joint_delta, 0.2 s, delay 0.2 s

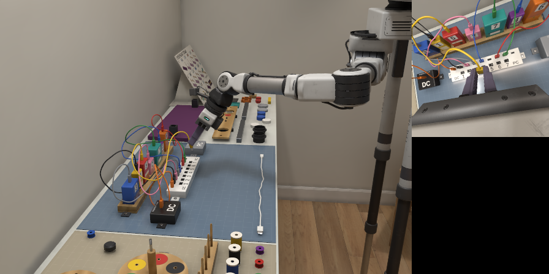R joints -77 92 95 111 -69 -58 -36, 791 178 901, 54 1 -84, -6 -100 -4, 14. Torso joints 633. Base. Camera 552 1435 1381, 15 -93 -34, -99 -15 -2

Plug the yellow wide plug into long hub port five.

R498362550518813597347486 B500500500
